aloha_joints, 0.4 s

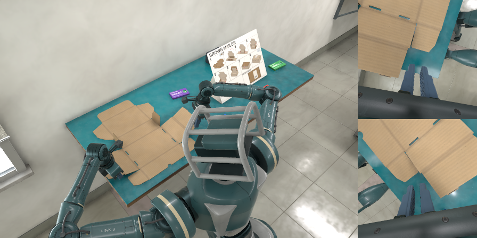R joints 100 62 -87 116 105 -88 -10, 403 -218 99, 4 21 -98, 91 -41 -5, 12. L joints 103 67 -90 118 110 -86 -34, 387 230 100, 0 -27 -96, -100 -6 1, 12. Torso joints 247. Base. Camera -300 463 1128, 54 -44 -71, -63 -78 0
[1.795, 1.166, -1.566, 2.056, 1.913, -1.500, -0.598, 0.11, 1.752, 1.079, -1.514, 2.029, 1.833, -1.534, -0.168, 0.11, 0.247, 0.000, 0.000, 0.000]

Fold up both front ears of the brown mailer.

[1.793, 1.167, -1.568, 2.057, 1.910, -1.499, -0.599, 0.11, 1.711, 1.169, -1.477, 2.022, 1.896, -1.537, -0.637, 0.11, 0.248, 0.000, 0.000, 0.000]
